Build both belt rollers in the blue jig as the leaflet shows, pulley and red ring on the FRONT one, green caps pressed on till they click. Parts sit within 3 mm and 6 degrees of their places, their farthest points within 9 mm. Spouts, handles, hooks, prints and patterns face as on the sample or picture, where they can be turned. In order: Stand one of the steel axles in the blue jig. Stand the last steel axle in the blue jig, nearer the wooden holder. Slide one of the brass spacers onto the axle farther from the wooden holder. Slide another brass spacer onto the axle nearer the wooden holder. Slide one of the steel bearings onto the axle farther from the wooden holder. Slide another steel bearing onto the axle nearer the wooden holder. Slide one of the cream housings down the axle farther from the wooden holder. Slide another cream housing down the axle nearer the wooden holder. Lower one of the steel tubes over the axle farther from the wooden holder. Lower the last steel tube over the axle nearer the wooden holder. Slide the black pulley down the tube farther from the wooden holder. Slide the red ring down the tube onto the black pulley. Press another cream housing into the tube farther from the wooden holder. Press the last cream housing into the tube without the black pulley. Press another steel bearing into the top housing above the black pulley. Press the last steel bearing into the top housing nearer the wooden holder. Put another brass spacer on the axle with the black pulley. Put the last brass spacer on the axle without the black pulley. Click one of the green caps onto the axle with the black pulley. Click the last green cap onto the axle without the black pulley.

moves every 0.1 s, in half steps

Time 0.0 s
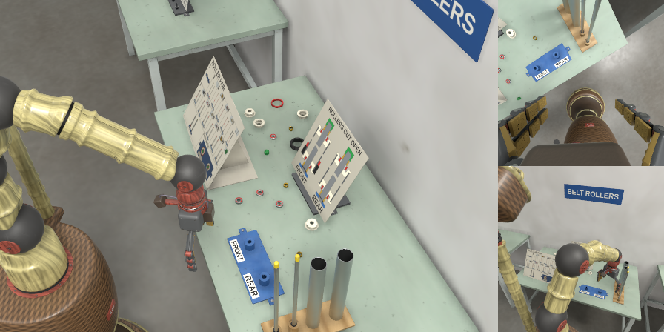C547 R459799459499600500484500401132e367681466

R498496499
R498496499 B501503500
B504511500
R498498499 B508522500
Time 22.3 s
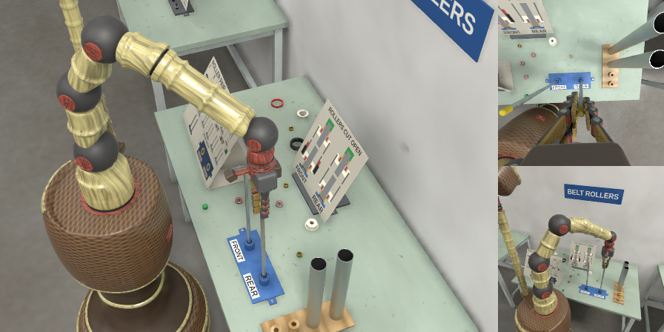C547 R500797485500600500533500406011e412684524

R498522501
R496510501
hold
hold
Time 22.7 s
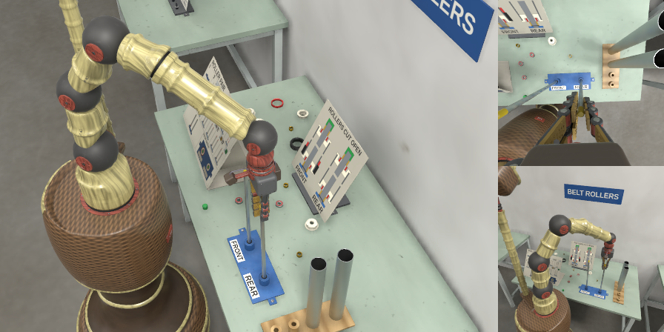C547 R500799485500600500533500406011e413685523

hold
R498498501
R498498501500500500512
hold
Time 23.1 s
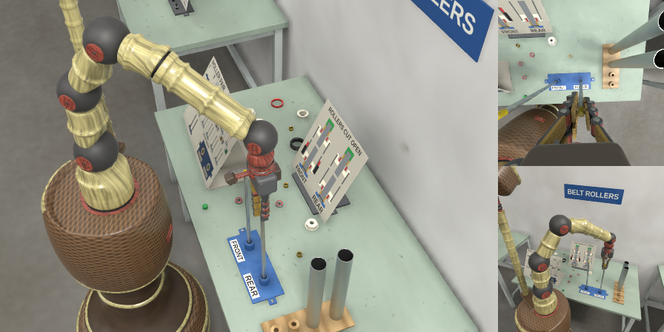C547 R500799485500600500533500406011e413685523

hold
hold
hold
hold
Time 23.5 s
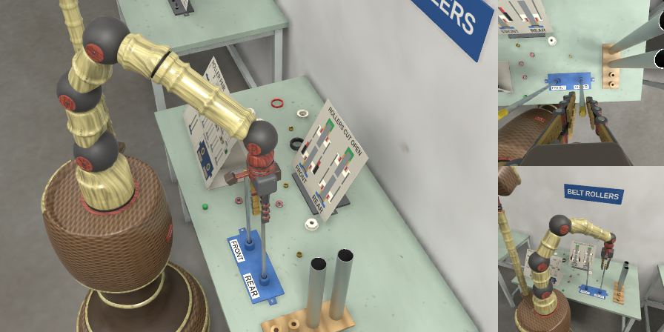C547 R500799485500600500533500406023e413685523

hold
hold
hold
hold
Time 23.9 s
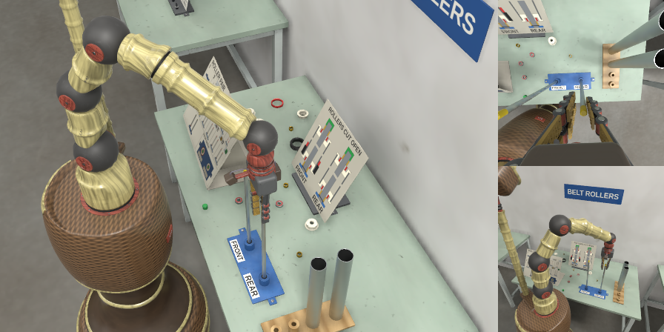C547 R500799485500600500533500406023e413685523

R498484499
R496470499
R496446499
R499430504
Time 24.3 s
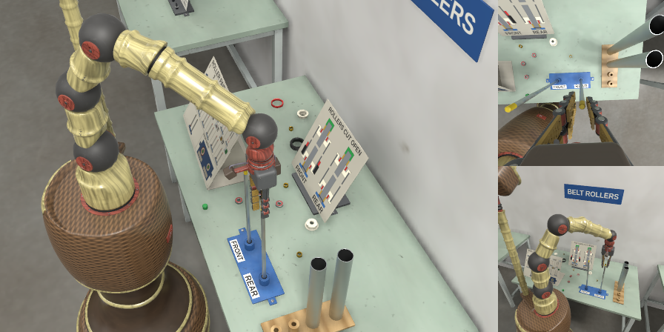C547 R500792485500600500533500406023e411684524

R511424512
R524434524502498501515
R544460541
R561488554500498500500
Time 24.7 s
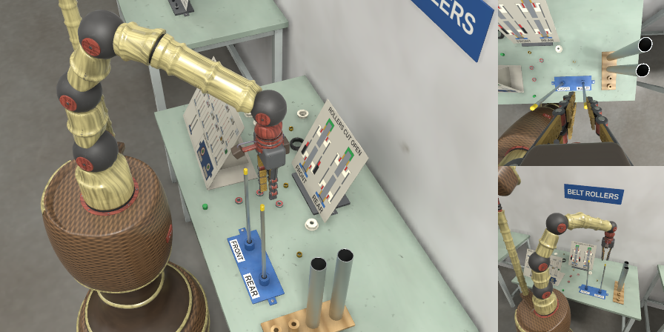C547 R507780492500600500534500406026e411683526

R562526557500496500500
R557554553500494500500
R543578543500494500500
R534590531501494498500
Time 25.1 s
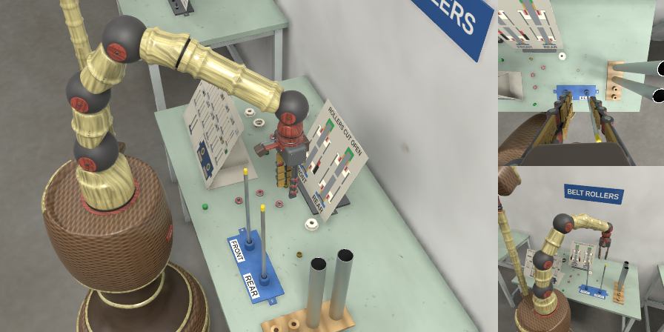C547 R519793502499600499537500407038e423687526

R526596525501492498500
R521598519501492498500
R516602515501492498500
R513604512501494498500
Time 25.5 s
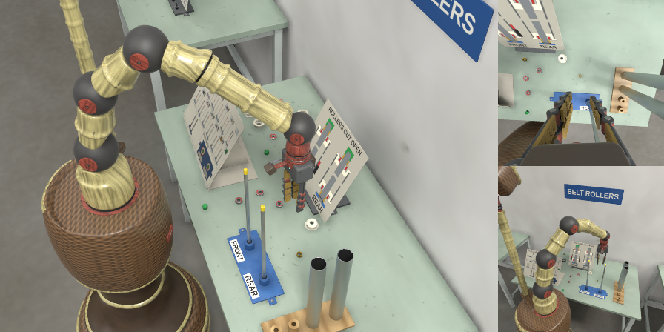C547 R524815506499600499543500409038e433693526

R511604512501494498500
R510604509501492498500
R508604507501492498500
R506604506501494498500
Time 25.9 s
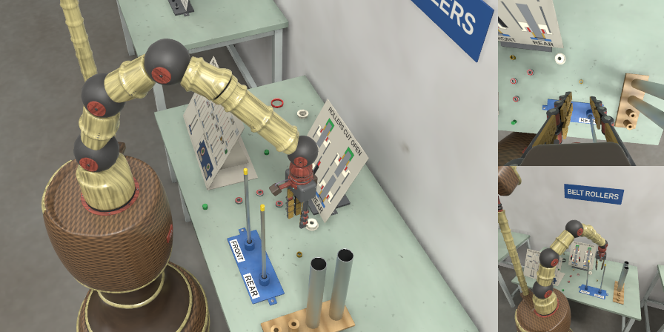C547 R527838509499600500547500412038e445702525

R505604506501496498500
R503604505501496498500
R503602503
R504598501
